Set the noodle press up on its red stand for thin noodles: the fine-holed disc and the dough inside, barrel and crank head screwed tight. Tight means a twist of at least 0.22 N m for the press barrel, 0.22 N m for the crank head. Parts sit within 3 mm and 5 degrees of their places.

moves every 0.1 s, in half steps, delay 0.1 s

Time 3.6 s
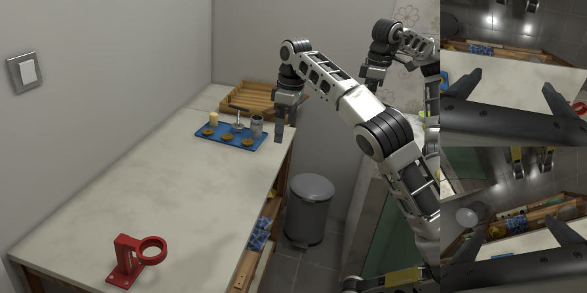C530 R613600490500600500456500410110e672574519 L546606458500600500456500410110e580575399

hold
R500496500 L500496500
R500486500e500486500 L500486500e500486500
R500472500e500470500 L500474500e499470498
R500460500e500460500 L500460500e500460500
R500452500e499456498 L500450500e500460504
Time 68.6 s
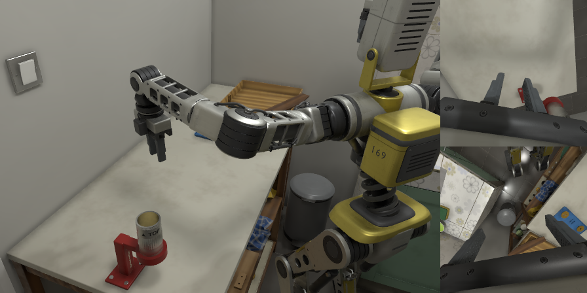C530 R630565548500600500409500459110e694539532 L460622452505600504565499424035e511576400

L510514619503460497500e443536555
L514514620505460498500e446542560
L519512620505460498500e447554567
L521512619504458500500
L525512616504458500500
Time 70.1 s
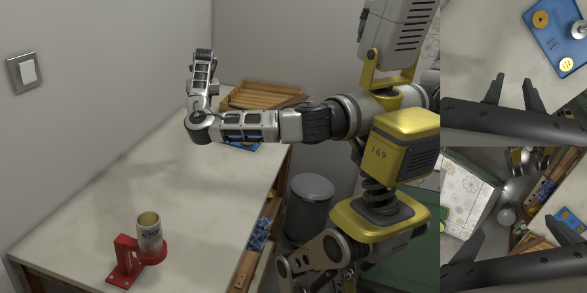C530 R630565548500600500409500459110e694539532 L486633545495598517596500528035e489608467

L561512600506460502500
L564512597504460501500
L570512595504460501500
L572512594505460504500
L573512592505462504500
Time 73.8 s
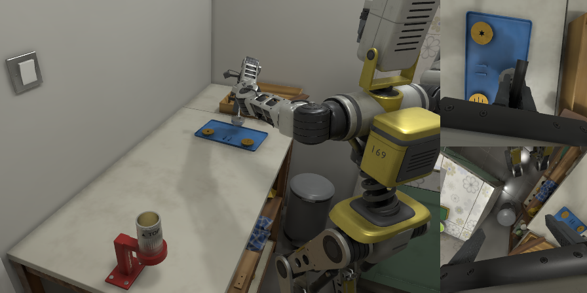C530 R630565548500600500409500459110e694539532 L519652597478597514554500584014e527607517

hold
hold
L479492478500502500500
L455486456500504500500
L431480436501508498500
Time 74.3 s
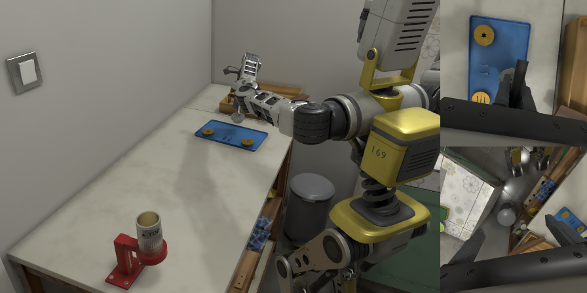C530 R630565548500600500409500459110e694539532 L518649595478597514555500584014e524606516

L420476425500510500500
L417476417500510500500e421514423
L418474415500510500500
L419474411498510499500
L423474408498510499500
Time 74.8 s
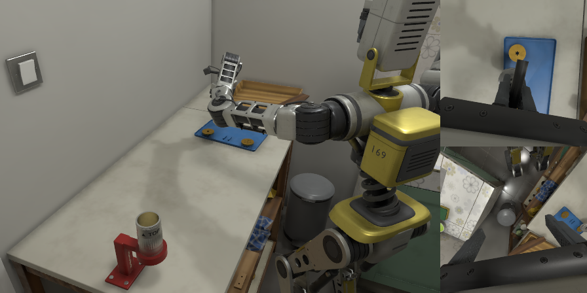C530 R630565548500600500409500459110e694539532 L497644575480596517562499579014e502610497

L427474408500512500500
L430472407500512500500
L434472402498510499500
L439472400498510499500
L442472399500512500500
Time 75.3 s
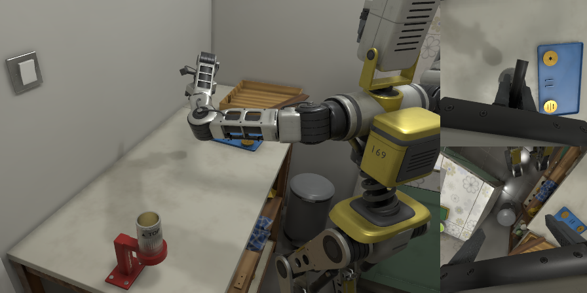C530 R630565548500600500409500459110e694539532 L477636549482597518569500572014e490608472

L445472396500512500500
L450472394500510500500
L455472391500510500500
L460472391498510499500
L463472388498512499500
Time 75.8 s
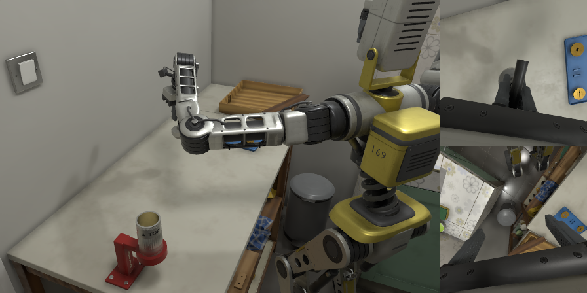C530 R630565548500600500409500459110e694539532 L463629521484596520577500564014e487602444

L469472389500512500500
L473472386500510500500
L478472383500510500500
L482472383500512500500
L487472383500512500500e552468424
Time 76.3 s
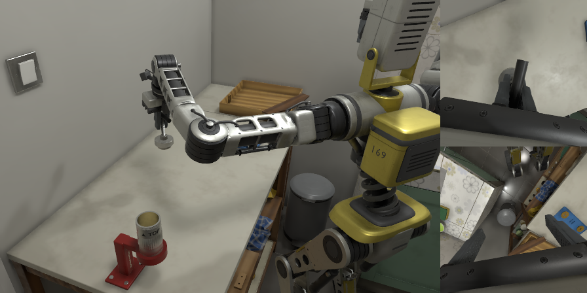C530 R630565548500600500409500459110e694539532 L455622490486597522583500556014e495590417

L491472382498510499500
L496474382498510499500
L498474381498510499500
L502474382500510500500
L507474382499510502500e550500457
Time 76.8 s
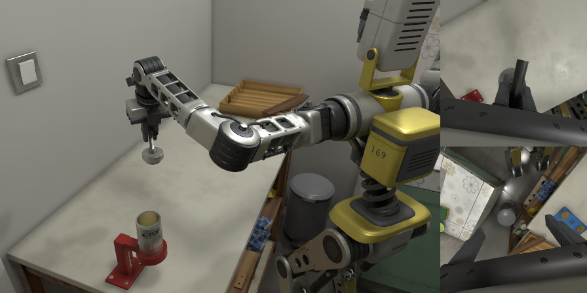C530 R630565548500600500409500459110e694539532 L452614457488597523588499547014e510583399

L511474382497510501500
L515474383498510499500
L519474385500510500500
L521476383500510500500
L524478382500510500500
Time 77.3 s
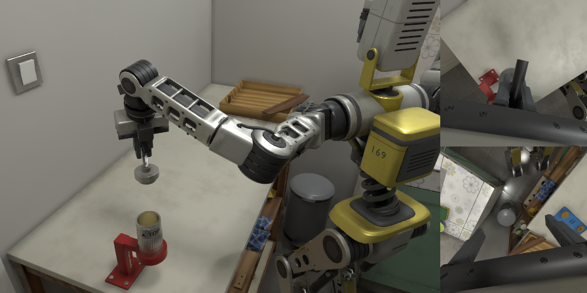C530 R630565548500600500409500459110e694539532 L456608425490597524592500538014e523583389

L522484386498510499500e536482486
L520498402498508499500e528486490
L516512422498506499500e521498491
L509518456
L503514488500502500500
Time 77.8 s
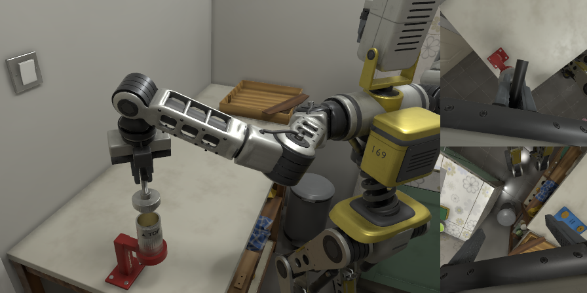C530 R630565548500600500409500459110e694539532 L461606397492597525595500531014e532581385

L499508502
hold
hold
hold
L502508501
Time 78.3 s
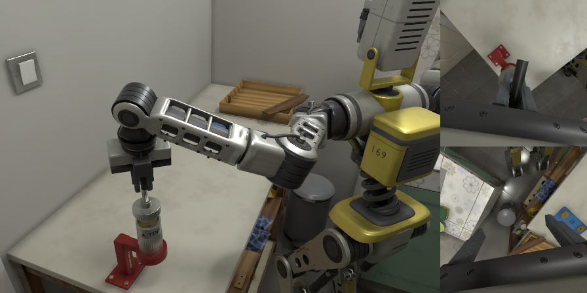C530 R630565548500600500409500459110e694539532 L462608396493597525595500530014e533582384

L503516499
L501522498
L500524500
L500522500
L501516498
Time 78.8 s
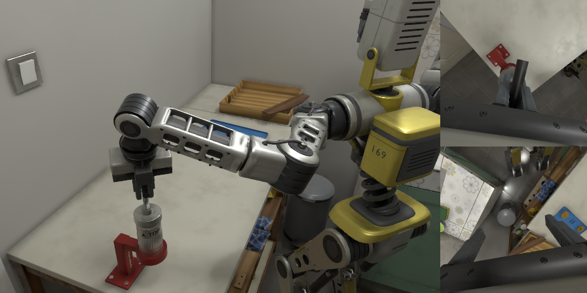C530 R630565548500600500409500459110e694539532 L462613396493597525595500530014e534584383

L500508500
hold
hold
L503504499500526500500
L506504500500552500500
L506504500500564500500e478490511
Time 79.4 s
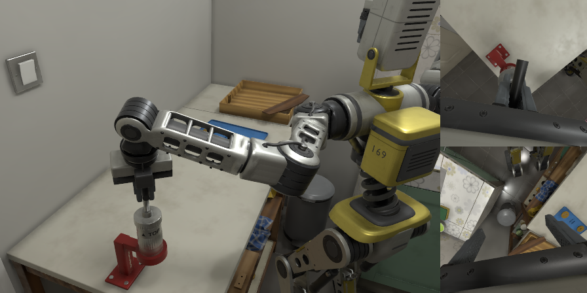C530 R630565548500600500409500459110e694539532 L462614396494597526597500523014e534585383

L507504499500564500500e484470513
L507504499500564500500e486464514
L506504496498564499500e487462516
L506504496498566499500e484460519
L506504496500566500500e485462520
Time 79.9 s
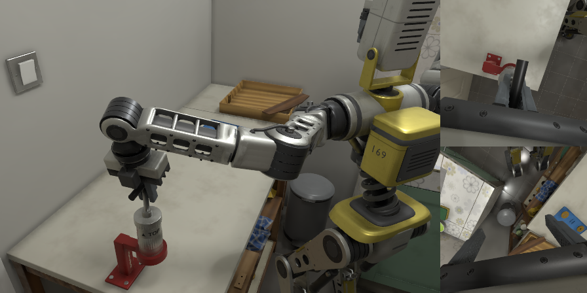C530 R630565548500600500409500459110e694539532 L464614396509597524594500465014e529578387

L505504493500564500500e484472517
L505504493500564500500e484476517
L505504493500564500500e487480516
L503502493498564499500e487490512
L503502493498566499500e489498506
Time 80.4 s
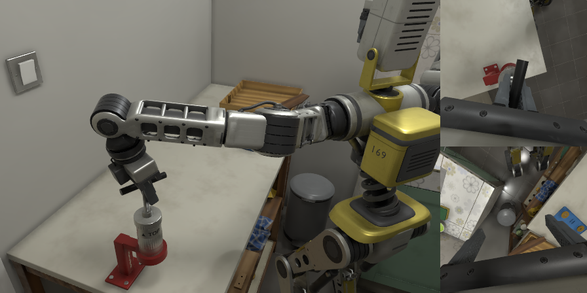C530 R630565548500600500409500459110e694539532 L466615394521597515558500418014e525570392

L501502492500562500500e491500505
L500502494501538498500
L499504497499514502540
L491506505497502514540
L483506515494500526540
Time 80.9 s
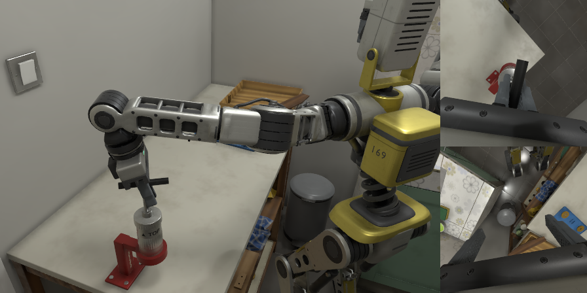C530 R630565548500600500409500459110e694539532 L466615393524597505520500402021e524570392

L481500520494500532540
L479500520494500532533
L464500515496500520500
L446500517
L446502532
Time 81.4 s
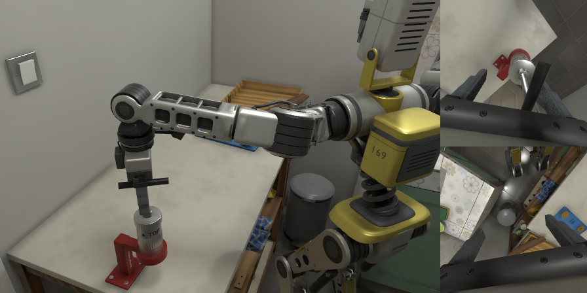C530 R630565548500600500409500459110e694539532 L460615397500600500521500402094e530569389

L463502550
L489500558
L511500563
L533500552
L551500534
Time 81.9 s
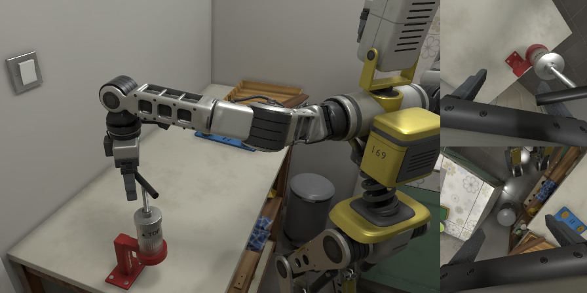C530 R630565548500600500409500459110e694539532 L453616410500600500520500402094e523569394

L562498508
L562498484
L548500461
L529500445
L504500437
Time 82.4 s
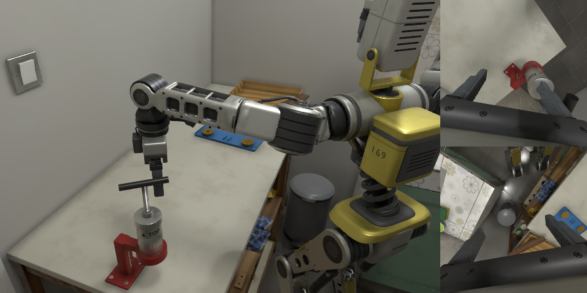C530 R630565548500600500409500459110e694539532 L467616411500600500520500402093e535568388

L482500439
L458500455
L443500475
L439502501
L443502524
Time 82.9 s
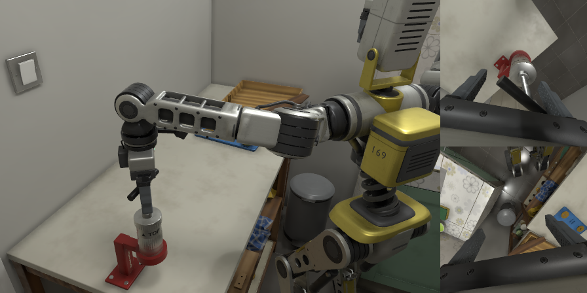C530 R630565548500600500409500459110e694539532 L461615398501600500521500402094e531569389

L458500546
L477500558
L503500562
L527500556
L549498539
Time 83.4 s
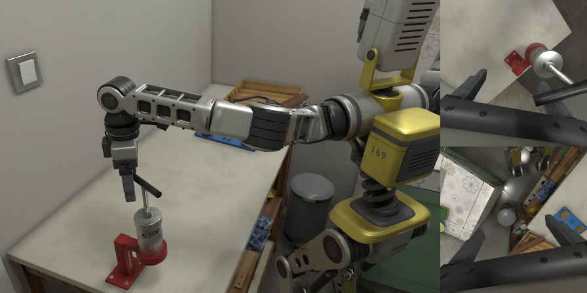C530 R630565548500600500409500459110e694539532 L452616409501600500520500402094e522569394

L560498518
L562500490
L554500468
L535500450
L514500439
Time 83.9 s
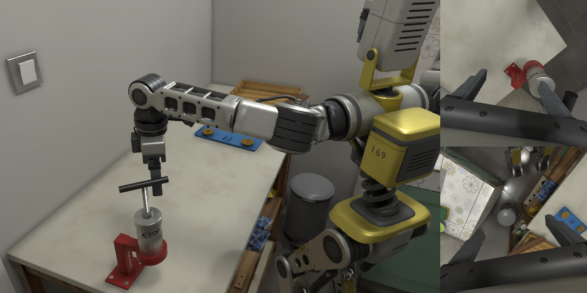C530 R630565548500600500409500459110e694539532 L466616411500600500520500402094e535567388

L486500438
L465500447
L447500470
L438500492
L439502517
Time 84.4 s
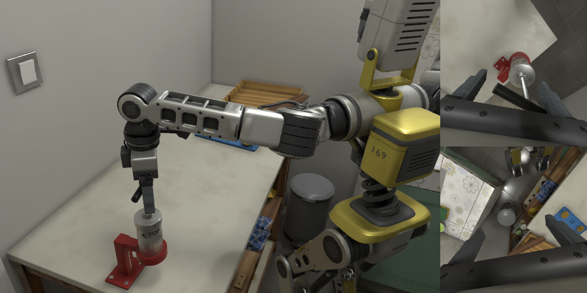C530 R630565548500600500409500459110e694539532 L462615398501600500521500402094e533569388

L450502538
L471500555
L494500562e486502507
L522500558
L541500547
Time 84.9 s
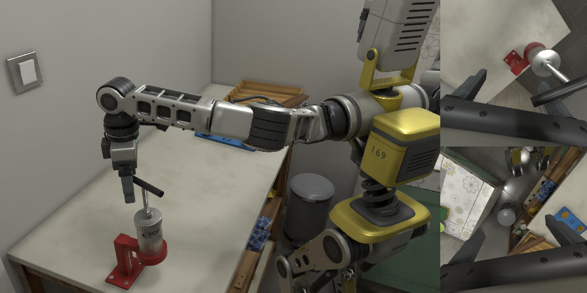C530 R630565548500600500409500459110e694539532 L452616408501600500520500402094e522570394

L558498523
L565498500
L558500474
L543500457
L522500451
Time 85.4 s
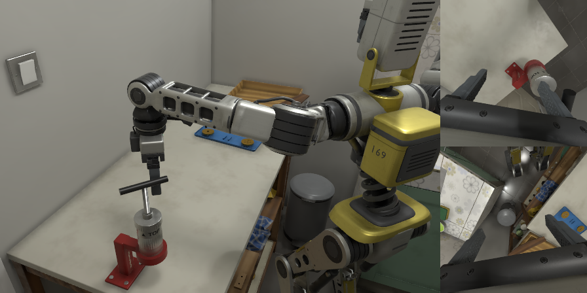C530 R630565548500600500409500459110e694539532 L466616412500600500520500402094e533568388

L506500453
L495500464
L493500475
L493500484
hold
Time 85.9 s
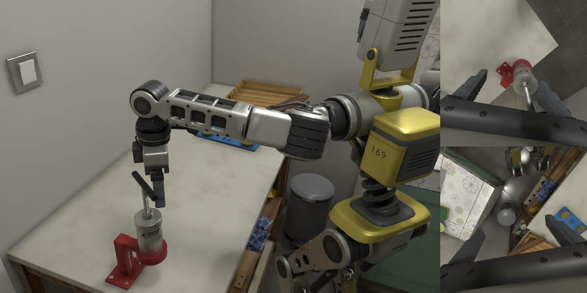C530 R630565548500600500409500459110e694539532 L468616403501600500520500402092e538569386

hold
hold
hold
L495500491
L492500488
L491500485
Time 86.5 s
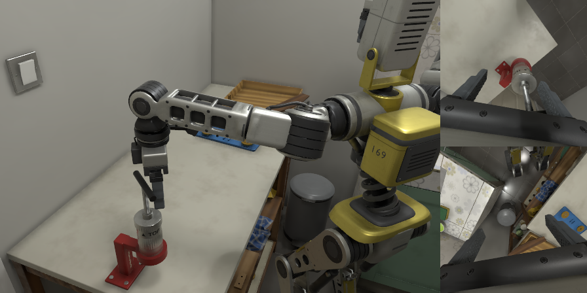C530 R630565548500600500409500459110e694539532 L468616402501600500521500402092e538569386

L489500485
L487500484
L487500484
L484500485
L483500484
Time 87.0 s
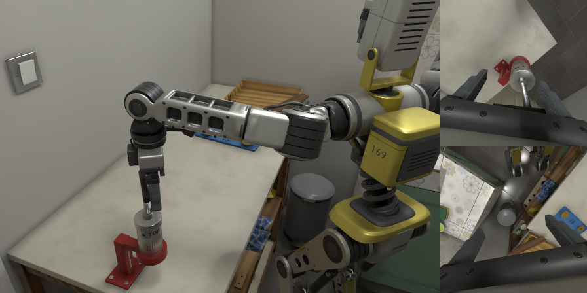C530 R630565548500600500409500459110e694539532 L466615400501600500522500402092e536569387

L497502497500500500500
hold
L497502497
L496502499
hold
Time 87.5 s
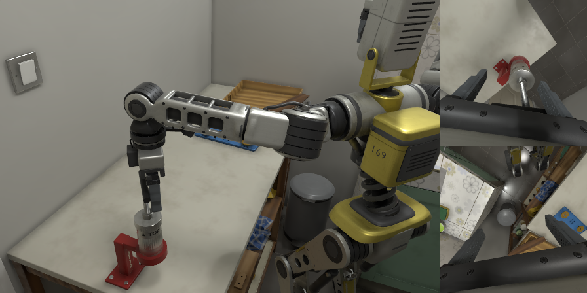C530 R630565548500600500409500459110e694539532 L466616400501600500523500403093e536569387

hold
L501468503502506501500
L504434510502508501500
L502404522
L501402541
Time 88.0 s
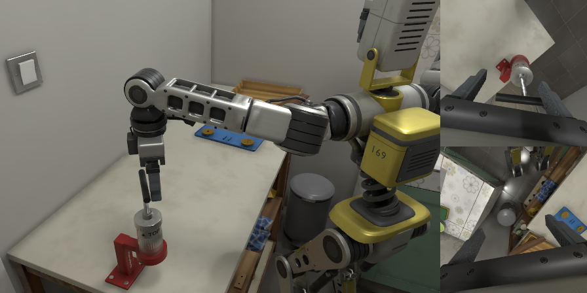C530 R630565548500600500409500459110e694539532 L467606401500600501520501402094e537567388

L499430577
L499464610
L499482627
L497486624
L500488606
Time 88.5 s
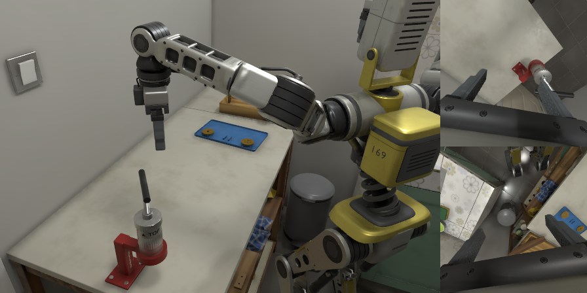C530 R630565548500600500409500459110e694539532 L467592426500600500519500402094e531558396

L501492582
L500496548
hold
hold
hold
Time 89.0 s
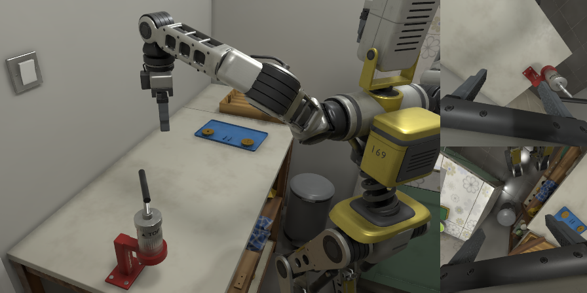C530 R630565548500600500409500459110e694539532 L467591441501600500520500402094e525554402

hold
hold
hold
hold
hold
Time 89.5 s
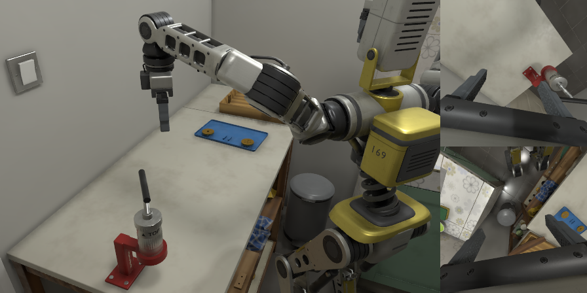C530 R630565548500600500409500459110e694539532 L467591440501600501520501402094e525554402

hold
hold
hold
hold
hold
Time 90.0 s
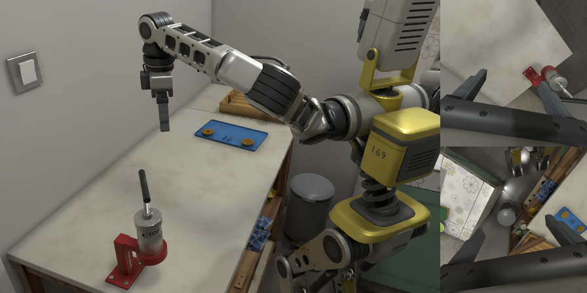C530 R630565548500600500409500459110e694539532 L467591440501600501519501402094e525554402

done
